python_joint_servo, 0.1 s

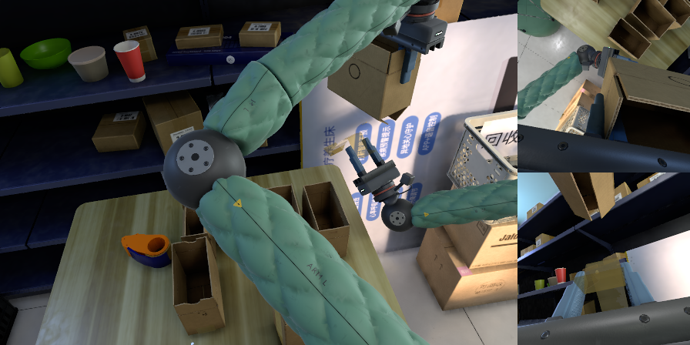R joints 87 -3 -112 83 -52 -73 135, 808 395 325, 63 52 58, 64 -77 0, 48. L joints 122 53 -95 97 112 -107 -3, 735 334 578, 0 0 -100, 77 64 0, 2. Torso joints 646. Camera 25 492 979, 70 17 -69, 15 -99 -9
right.servo_j([1.518, -0.057, -1.960, 1.448, -0.912, -1.276, 2.353])
right.gripper.move(0.048)
left.servo_j([2.122, 0.921, -1.650, 1.701, 1.947, -1.875, -0.055])
left.gripper.move(0.002)
torso.move(0.646)

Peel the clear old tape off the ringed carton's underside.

right.gripper.move(0.038)
left.gripper.move(0.000)
